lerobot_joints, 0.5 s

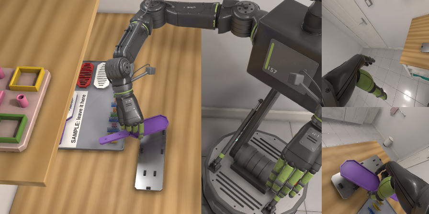R joints 82 61 -82 88 111 -61 -44, 514 -272 83, 1 0 -100, 43 90 1, 37, tips 15 10 125, 16 80 125, 6 45 63, -10 43 56, -22 42 51. L joints 117 49 -76 105 85 -98 56, 464 200 351, 0 0 -100, -100 0 0, 96, tips 15 12 123, 21 -106 124, 4 -106 125, -13 -107 122, -28 -104 102. Torso joints 343. Base. Camera 938 279 1087, -43 -44 -79, -70 71 -1
{"right_j1.pos": 81.6, "right_j2.pos": 61.1, "right_j3.pos": -82.3, "right_j4.pos": 88.4, "right_j5.pos": 110.6, "right_j6.pos": -61.2, "right_j7.pos": -44.1, "right_grip.pos": 39, "right_thumb_x.pos": 15.3, "right_thumb_y.pos": 10.5, "right_thumb_z.pos": 124.5, "right_index_x.pos": 15.6, "right_index_y.pos": 79.8, "right_index_z.pos": 125.4, "right_middle_x.pos": 6.3, "right_middle_y.pos": 45.1, "right_middle_z.pos": 62.9, "right_ring_x.pos": -10.4, "right_ring_y.pos": 42.6, "right_ring_z.pos": 56.0, "right_little_x.pos": -21.8, "right_little_y.pos": 41.6, "right_little_z.pos": 51.0, "left_j1.pos": 117.0, "left_j2.pos": 48.6, "left_j3.pos": -75.8, "left_j4.pos": 105.5, "left_j5.pos": 85.4, "left_j6.pos": -98.2, "left_j7.pos": 55.8, "left_grip.pos": 100, "left_thumb_x.pos": 15.0, "left_thumb_y.pos": 12.0, "left_thumb_z.pos": 123.1, "left_index_x.pos": 21.1, "left_index_y.pos": -105.6, "left_index_z.pos": 124.2, "left_middle_x.pos": 4.0, "left_middle_y.pos": -106.2, "left_middle_z.pos": 125.3, "left_ring_x.pos": -12.5, "left_ring_y.pos": -106.9, "left_ring_z.pos": 121.5, "left_little_x.pos": -28.1, "left_little_y.pos": -104.4, "left_little_z.pos": 102.2, "t1.pos": 343.3, "forward.pos": 0.0, "left.pos": 0.0, "turn_left.pos": 0.0}

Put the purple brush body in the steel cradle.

{"right_j1.pos": 81.9, "right_j2.pos": 46.5, "right_j3.pos": -80.9, "right_j4.pos": 77.2, "right_j5.pos": 119.4, "right_j6.pos": -81.4, "right_j7.pos": -75.6, "right_grip.pos": 23, "right_thumb_x.pos": 16.3, "right_thumb_y.pos": 28.3, "right_thumb_z.pos": 122.6, "right_index_x.pos": 17.1, "right_index_y.pos": 61.2, "right_index_z.pos": 122.5, "right_middle_x.pos": 6.3, "right_middle_y.pos": 45.1, "right_middle_z.pos": 62.9, "right_ring_x.pos": -10.6, "right_ring_y.pos": 42.9, "right_ring_z.pos": 55.6, "right_little_x.pos": -21.4, "right_little_y.pos": 41.5, "right_little_z.pos": 51.0, "left_j1.pos": 117.0, "left_j2.pos": 48.7, "left_j3.pos": -75.8, "left_j4.pos": 105.6, "left_j5.pos": 85.4, "left_j6.pos": -98.2, "left_j7.pos": 55.8, "left_grip.pos": 100, "left_thumb_x.pos": 15.0, "left_thumb_y.pos": 12.0, "left_thumb_z.pos": 123.1, "left_index_x.pos": 21.1, "left_index_y.pos": -105.6, "left_index_z.pos": 124.2, "left_middle_x.pos": 4.0, "left_middle_y.pos": -106.2, "left_middle_z.pos": 125.3, "left_ring_x.pos": -12.5, "left_ring_y.pos": -106.9, "left_ring_z.pos": 121.5, "left_little_x.pos": -28.1, "left_little_y.pos": -104.4, "left_little_z.pos": 102.2, "t1.pos": 343.6, "forward.pos": 0.0, "left.pos": 0.1, "turn_left.pos": 0.0}
